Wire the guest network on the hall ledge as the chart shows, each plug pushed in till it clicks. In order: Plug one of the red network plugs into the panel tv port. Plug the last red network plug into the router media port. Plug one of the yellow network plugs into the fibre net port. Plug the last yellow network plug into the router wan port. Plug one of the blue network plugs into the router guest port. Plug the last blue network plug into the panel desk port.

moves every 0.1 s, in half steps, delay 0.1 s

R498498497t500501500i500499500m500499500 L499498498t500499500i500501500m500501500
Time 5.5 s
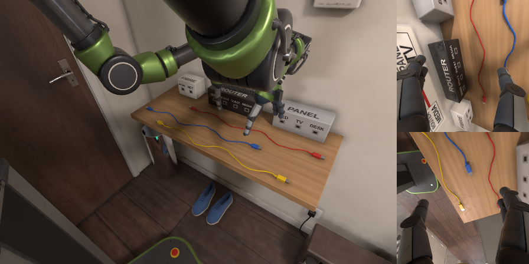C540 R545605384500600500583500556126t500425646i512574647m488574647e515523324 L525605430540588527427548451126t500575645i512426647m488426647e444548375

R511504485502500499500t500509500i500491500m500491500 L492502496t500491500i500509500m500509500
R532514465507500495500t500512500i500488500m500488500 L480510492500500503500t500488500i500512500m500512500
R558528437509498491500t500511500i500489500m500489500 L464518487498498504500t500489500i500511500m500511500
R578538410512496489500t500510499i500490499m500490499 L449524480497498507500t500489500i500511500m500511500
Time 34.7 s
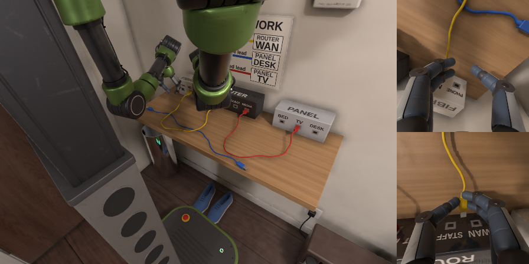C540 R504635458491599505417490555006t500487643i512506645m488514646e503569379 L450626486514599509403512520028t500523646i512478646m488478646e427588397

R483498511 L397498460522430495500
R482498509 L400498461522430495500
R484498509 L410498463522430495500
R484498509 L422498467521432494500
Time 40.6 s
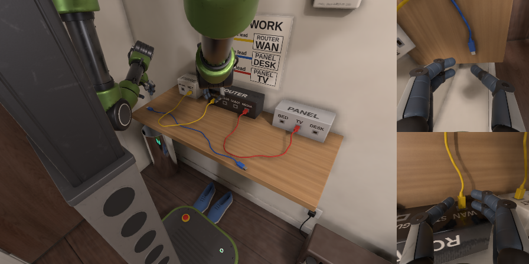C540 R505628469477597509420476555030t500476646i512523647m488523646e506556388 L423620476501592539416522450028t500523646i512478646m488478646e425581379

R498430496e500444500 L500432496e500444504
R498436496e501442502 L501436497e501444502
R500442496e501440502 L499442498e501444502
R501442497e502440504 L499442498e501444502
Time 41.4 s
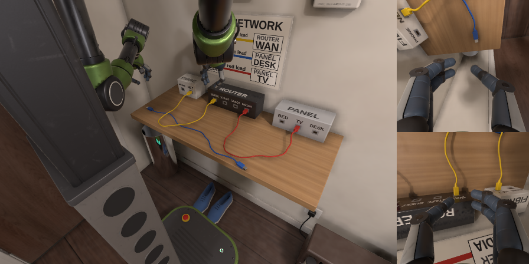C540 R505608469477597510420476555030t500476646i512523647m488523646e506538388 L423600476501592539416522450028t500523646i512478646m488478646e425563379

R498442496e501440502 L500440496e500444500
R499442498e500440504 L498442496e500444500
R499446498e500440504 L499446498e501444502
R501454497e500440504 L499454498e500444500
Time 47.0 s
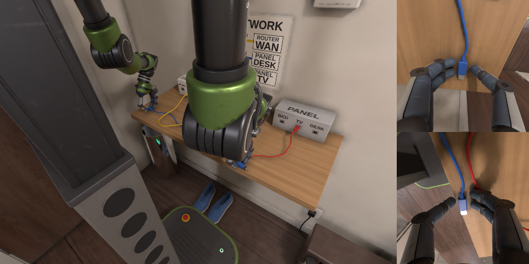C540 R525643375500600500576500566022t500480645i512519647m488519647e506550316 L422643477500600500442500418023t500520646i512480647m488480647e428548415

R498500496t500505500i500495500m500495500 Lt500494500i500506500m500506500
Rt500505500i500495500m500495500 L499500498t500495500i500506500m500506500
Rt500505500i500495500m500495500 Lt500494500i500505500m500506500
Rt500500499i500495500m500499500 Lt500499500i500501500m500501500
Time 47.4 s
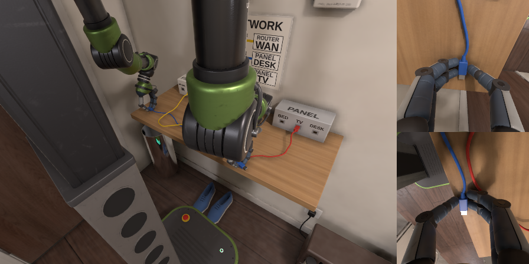C540 R525643375500600500575500566012t500485646i512514647m488515647e506550316 L422643477500600500442500418014t500516646i512485647m488485647e428548415

Rt500499500i500495500 Lt500494497i500504498m500505498
Ri500495500 Lt500489494i500508496m500508496
Ri500495500 Lt500485493i500511495m500511495
Rt500503499i500498499m500498499
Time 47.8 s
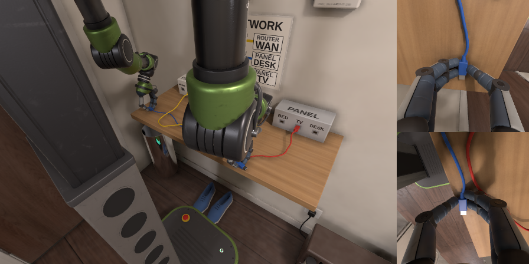C540 R525643375500600500575500566012t500483646i512510647m488515647e506550316 L422643477500600500442500418011t500514645i512486646m488486646e428548415

Rt500509497i500494498m500493498 Lt500487495
Rt500514494i500491495m500490496
Rt500515494i500489495m500489496
hold
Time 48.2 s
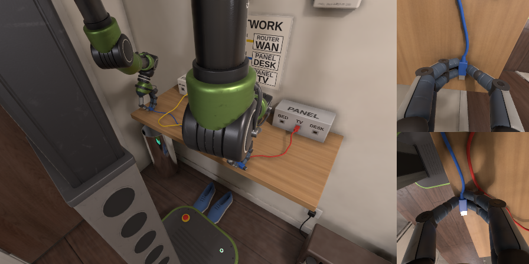C540 R525643375500600500575500566008t500486645i512509646m488513646e506550316 L422643477500600500442500418011t500514645i512486646m488486646e428548415

hold
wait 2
L500498496
hold
hold
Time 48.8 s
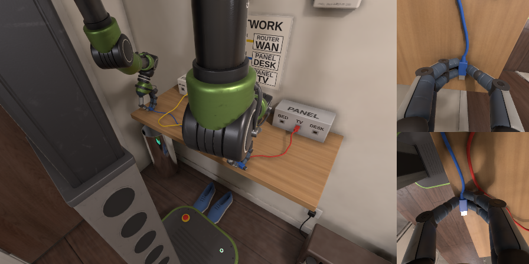C540 R525643375500600500575500566008t500486645i512509646m488513646e506550316 L422643477500600500442500418011t500514645i512486646m488486646e428548414

hold
R499488498502500499500 L501484497
R504476498504498498500 L506470493500502500500
R523464504507484497500 L533460469502516499500
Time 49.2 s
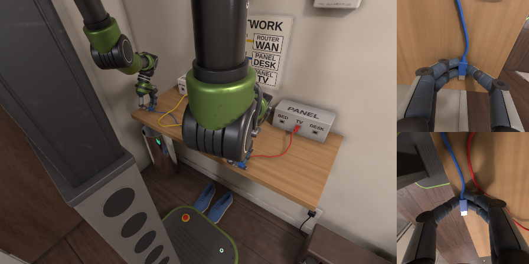C540 R525642375500600500575499566008t500486645i512509646m488514646e505550315 L422641477500600500442500418011t500514645i512486646m488486646e428549413

R547460509512468493500 L559462439499532498500
R565466512514454492500 L580470411499546498500
R574474513513446490500 L588476399499554498500
R578482511510442492500 L589480395499558498500
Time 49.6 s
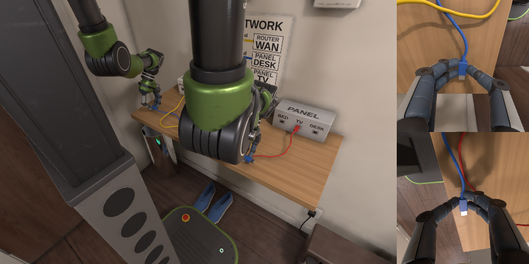C540 R534636377503600508560492580008t500486645i512509646m488514646e505550315 L433636466500600500426500432011t500514645i512486646m488486646e428550399

R579488509506440493500 L591484394499560498500
R579490509502438495500 L593488399498560496500
R580492511498438496500 L599492404498560496500
R580494511496438500500 L607496413498562496500
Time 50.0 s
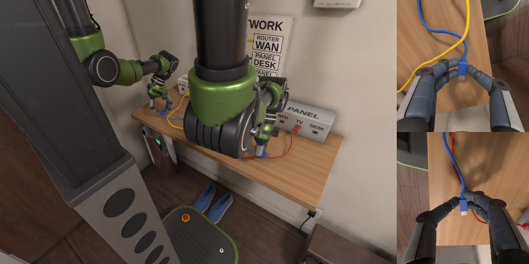C540 R547634379502599512529488595008t500486645i512509646m488514646e507550320 L449634449500600500408500461011t500514645i512486646m488486646e422549388

R583494512494440500500 L613498422498562496500
R583492514494440502500 L623502435498562496500
R583488514496440502500 L629502450498562496500
R583484512498438501500 L635504460498560496500
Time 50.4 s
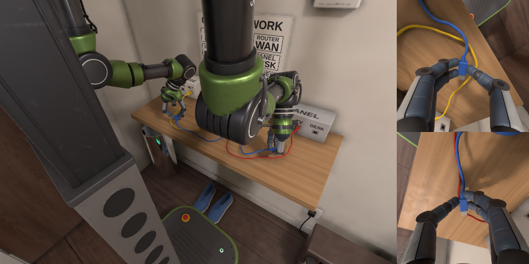C540 R560633382497600509496491599008t500486645i512509646m488514646e513550328 L468634439501600499400501494011t500514645i512486646m488486646e420549391

R583482512500438500500 L637502470498556496500
R582480510502438499500 L639502476498554496500
R581482508502440499500 L638502485498550496500
R579488509501440497500 L639502497498550496500
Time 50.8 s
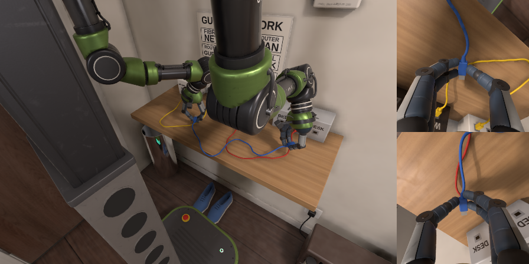C540 R574631384493599508462490592008t500486645i512509646m488514646e517549332 L490634435501600499403502525011t500514645i512486646m488486646e431550399

R575496510501438497500 L637502513498548496500
R571508514501438497500 L632500533498546496500
R565520517501440497500 L625498546499544498500
R557524518501446497500 L607494551499540498500
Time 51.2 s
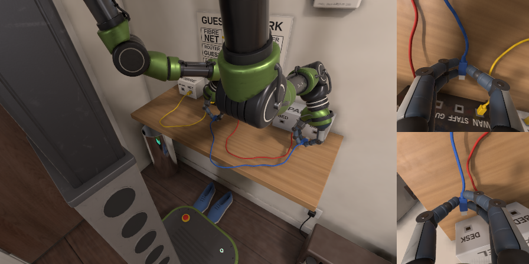C540 R586632386491599506433489574008t500486645i512509646m488514646e522548336 L512635439502600497413503550011t500514645i512486646m488486646e450547405

R545522516501456497500 L585490545500534500500
R526514511501472497500 L553490530500522500500
hold
hold
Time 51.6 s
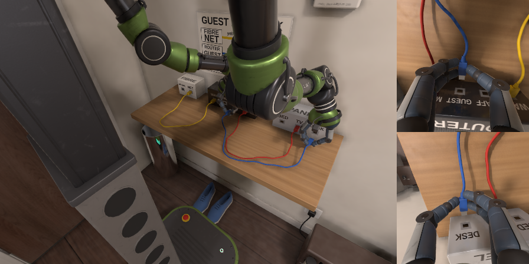C540 R592635388491599505420490559008t500486645i512509646m488514646e525547339 L523634445501600496422503562011t500514645i512486646m488486646e461543409

R497498499502498499500 L500498500
hold
hold
hold
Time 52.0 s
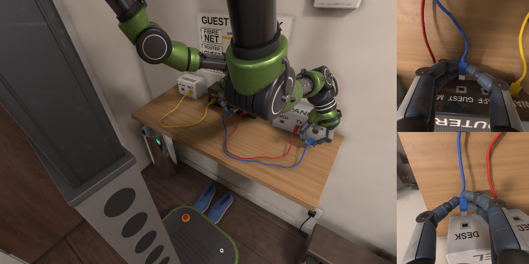C540 R592635388491599505420489559008t500486645i512509646m488514646e525547338 L523634445501600497422503562011t500514645i512486646m488486646e462543409

hold
hold
R497496499 L496498502
hold
hold
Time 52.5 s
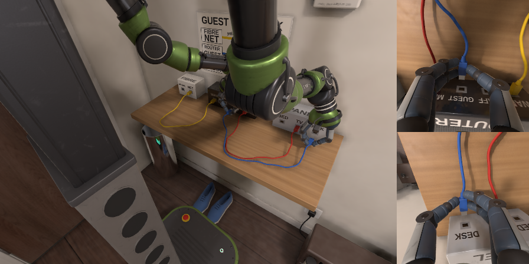C540 R592635388491599505420489559008t500486645i512509646m488514646e525547338 L523634445501600497422503562011t500514645i512486646m488486646e462543409

R498498501
hold
hold
R511498517497502503500 L509502516
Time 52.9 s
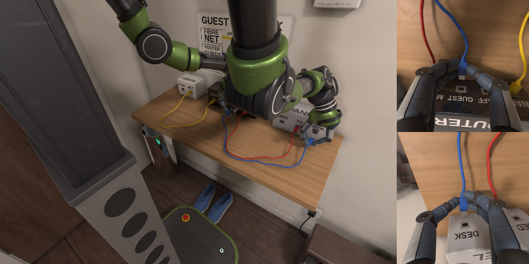C540 R592635388491599505420489559008t500486645i512509646m488514646e525547338 L523634445501600497422503562011t500514645i512486646m488486646e462543409

R522498532497504508500 L519504531498502501500
R527496539 L525502535
R524496533498502505500 L524502531
R518496523 L518500523498502501500
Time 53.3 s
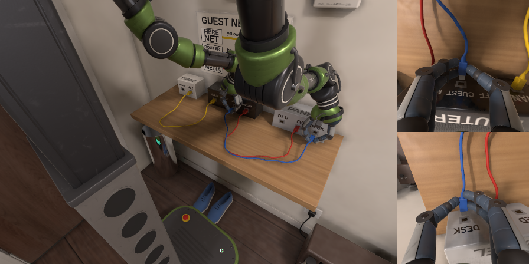C540 R596635393487599504421488560008t500486645i512509646m488514646e532544345 L527635450501600496422503563011t500514645i512486646m488486646e468539413

R514496518 L512498519500506500500
R511496517500496500500 L508496514499512498500
R512496519502494499500 L505496511501516497500
R515496522502494499500 L506498509501514497500
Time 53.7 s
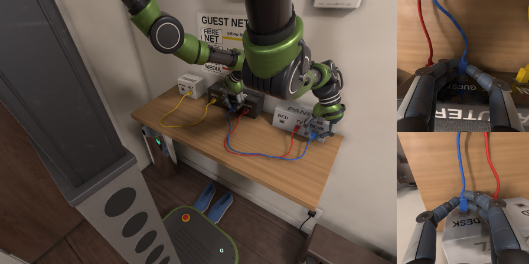C540 R598634396487599503420487559008t500486645i512509646m488514646e535542348 L529635452501600495426504567011t500514645i512486646m488486646e471538414

R519498525502494499500
R517498521 L503500503500502500500
L502498499500496500500
R505496507
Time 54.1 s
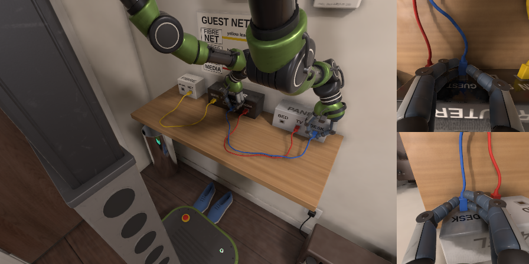C540 R599635397486599503419487557008t500486645i512510646m488514646e538541351 L529635453501600495427504569011t500514645i512486646m488486646e471537415

R498494501
R497496497501504497500
R493496494499508498500
hold
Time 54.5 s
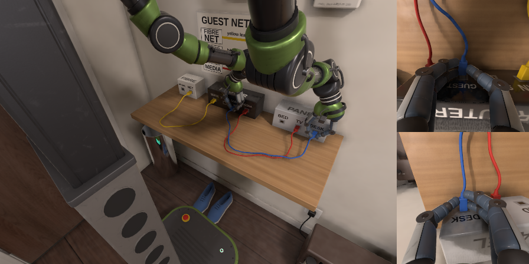C540 R599635397487599503420487558008t500486645i512509646m488514647e536541350 L529635453500600495426504568011t500514645i512486646m488486646e471537415

hold
R495496498500502500500
hold
hold
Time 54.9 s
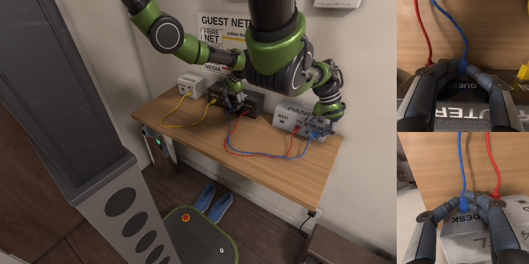C540 R599634397487599503421488560008t500486645i512509646m488514647e536542350 L529635453501600495426504568011t500514645i512486646m488486646e471538414

Lt500493497i500505498m500505498
Lt500499500i500501500m500500501
Lt500502500i500499500m500498500
Lt500503500i500497500m500497500
Lt500503500i500496500m500496500
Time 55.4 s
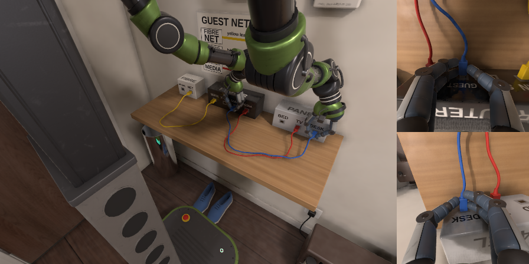C540 R599634397487599503421488560008t500486645i512509646m488514647e536542350 L529635453501600495426504568015t500516645i512484647m488485647e471538414

Lt500503500m500496500
Li500498500
R496498495 Lt500502500
L493500494501498497500i500499500m500499500
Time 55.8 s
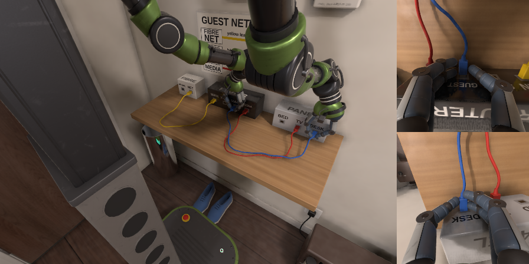C540 R599634397487599503421488560008t500486645i512509646m488514647e536542350 L529635453501600495427504568022t500520645i512481647m488481647e471538414

L487502488502498495500t500501500m500499500
L484504487503498492500t500496500i500505500m500505500
L487502490502498495500m500505500
Lt500496500i500505500m500505500
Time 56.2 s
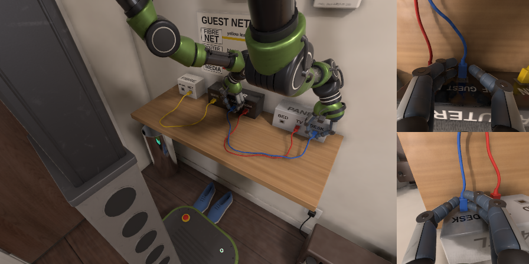C540 R599634397487599504421488560008t500486645i512509646m488514647e536542349 L528635451504600497426505567017t500518645i512484647m488484647e466540412

Lt500496500i500505500m500505500
Lt500496500i500505500m500505500
Lt500501500i500505500m500500499
L501498502t500499500i500501500m500502499
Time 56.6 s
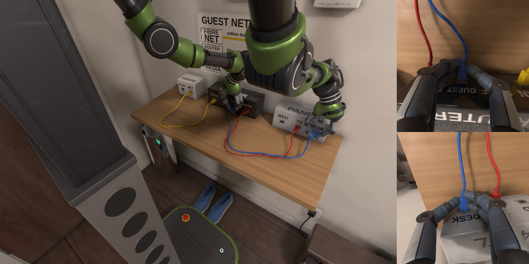C540 R599634397487599504421488560008t500486645i512509646m488514647e536542350 L528635451504600497426505567012t500516646i512488647m488486647e466540412

L506498509t500494498i500504498m500506498
L510496515t500488495i500507497m500510497
L515496520
L515496520t500489495i500509496m500510496
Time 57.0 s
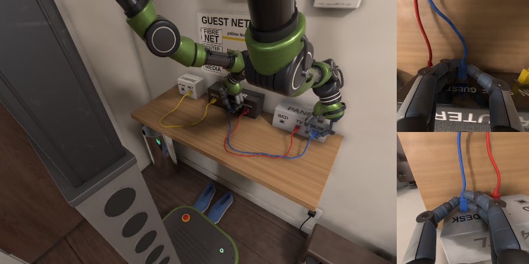C540 R599634397487599504421488560008t500486645i512509646m488514647e536542350 L528636452503600496426505567010t500514645i512488647m488486647e468539413

L514496518t500488495i500511495m500512496
L507496512
L501496502
L497496497t500488495
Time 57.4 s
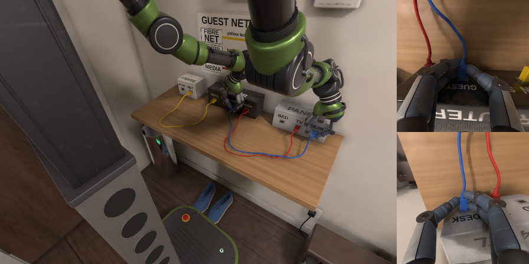C540 R599634397487599504421488560008t500486645i512509646m488514647e536541350 L529636453503600496426505567009t500513645i512488647m488486647e470538414

L494496496
L494496496
hold
hold
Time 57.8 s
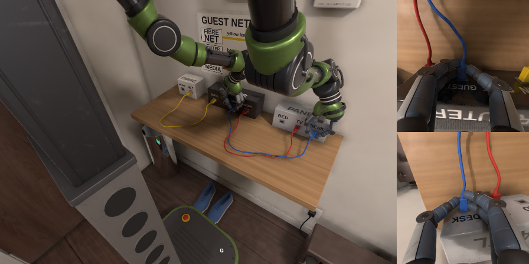C540 R599634397487599503421488560008t500486645i512509646m488514647e536542350 L529635452504600497426505567009t500513645i512488646m488486647e468539413

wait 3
R497498497t500511495i500492496m500490496 Lt500490496i500508497m500510496
R497498499t500502498i500500499m500498498 L497498499t500498499i500501499m500502498
R497496499t500493500i500510500m500506499 L497496497t500507500i500492500m500494499
R494492496t500490501i500513501m500508500 L494492496t500510501i500489500m500491500
R491476489t500490501i500513500m500509500 L489476489t500511501i500489500m500491500
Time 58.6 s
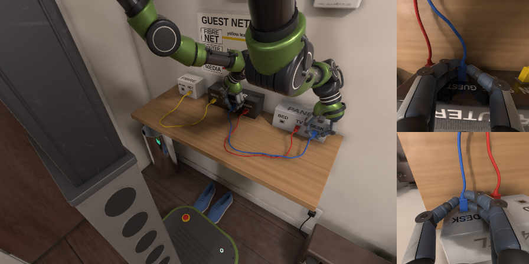C540 R599634397487599503421488560015t500483644i512514646m488517646e536542349 L529635452504600497426505567016t500517645i512485646m488484646e468539413

R485462478t500495501i500506501m500504501 L476462479t500505500i500495500m500496500
R475458450t500491500i500510500m500509500 L447460465t500509500i500491500m500491500
R465464424t500490500i500511500m500510500 L416468452t500510500i500490500m500489500
R454474402 L390478443
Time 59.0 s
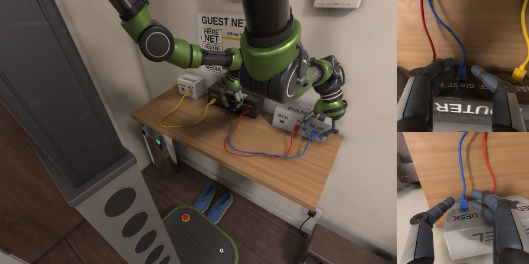C540 R597629393487599503421488560036t500473645i512526647m488526647e529546342 L524630449504600497426505567037t500528645i512474646m488474647e456545408

R448480394i500505500 L381484441m500495500
R444482393 L377484442
R443482396 L379482446
R441478399 L379474448
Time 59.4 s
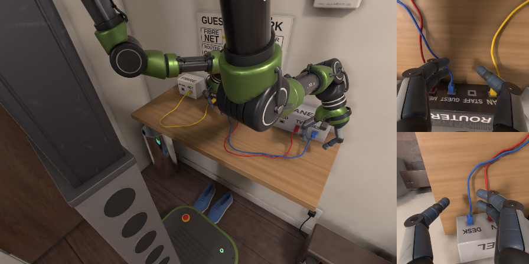C540 R589626376487599504421487560049t500466645i512533647m488533646e516549328 L506627440504600497426505567050t500534645i512468646m488467647e435550400

R438474402 L382468449
R440472412 L392466453
R446474427 L409466462
R463480452 L438476476
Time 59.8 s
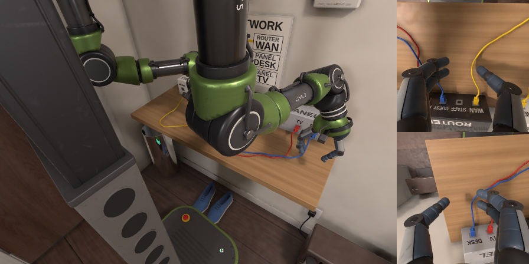C540 R579622360487599504421488560049t500466645i512533647m488533646e502550318 L487622432504600497426505567050t500534645i512467646m488467647e416549393

R481490473
L489496494
hold
R500500500 L499500498
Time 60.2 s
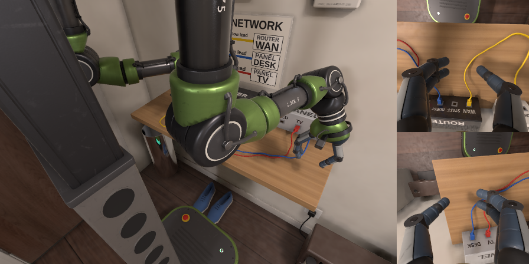C540 R576620356487599504421488560049t500466645i512533647m488533646e499549316 L482620429504600497426505567050t500534645i512467646m488467647e412549392

hold
hold
hold
hold
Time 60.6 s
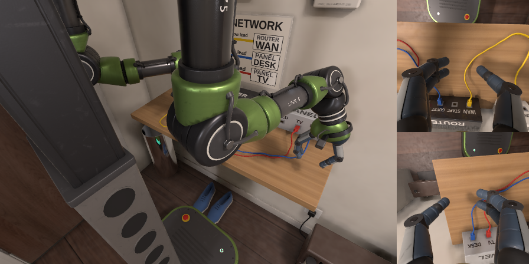C540 R576620356487599503421488560049t500466645i512533647m488533646e499549316 L482620429504600497426505567050t500534645i512467646m488467647e412549392

hold
hold
hold
hold
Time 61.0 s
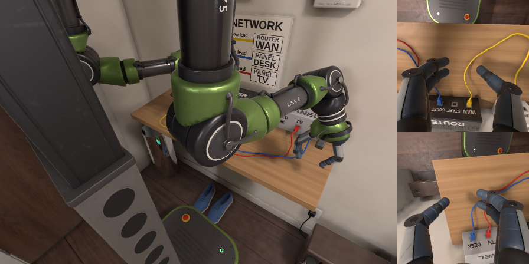C540 R576620356487599503421488560049t500466645i512533647m488533646e499549316 L482620429504600497426505567050t500534645i512467646m488467647e412549392

hold
hold
hold
hold
